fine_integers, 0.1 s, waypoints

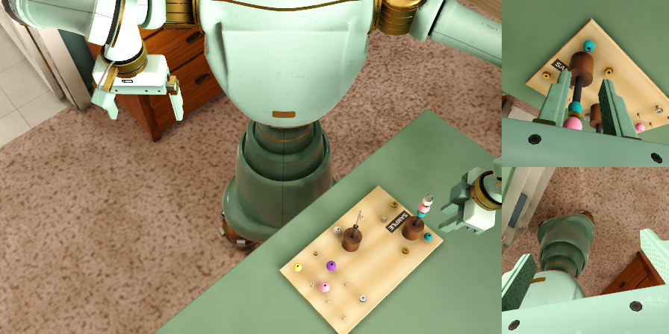R 407 -245 350, 0 0 -100, 0 -100 0, 110. L 482 339 115, -8 -28 -96, 97 -25 -1, 31. Camera 945 10 1020, -53 -7 -84, -6 100 -5
40718,-24458,35019,-31412,-7,12,11000,48197,33901,11532,23284,18045,-3573,3101

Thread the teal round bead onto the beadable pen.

40689,-24479,35024,-31412,117,22,11000,48177,33384,7432,24414,16506,-3824,3101
